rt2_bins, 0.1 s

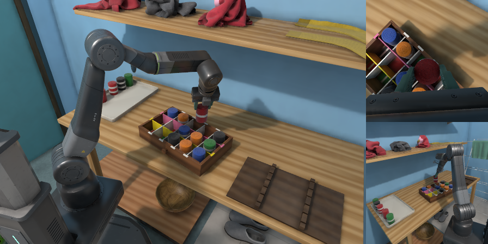R 463 -412 181, 40 15 -90, 35 -94 0, 51. Base. Camera -441 -540 768, 78 19 -60, 24 -97 1

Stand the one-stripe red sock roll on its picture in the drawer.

0 123 121 126 128 128 128 173 128 128 128
